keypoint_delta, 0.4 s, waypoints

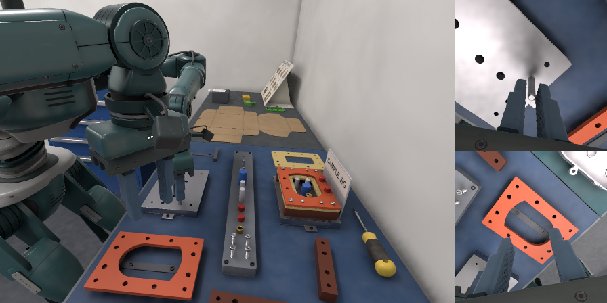R -100 214 273, 0 100 0, -66 0 -75, 40. L -104 346 481, 1 100 0, 43 0 -90, 13. Base. Camera 1202, 2 43 90, 100 -4 0

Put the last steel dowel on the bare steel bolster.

R500500500 L525457525500500501500500501 B500500500
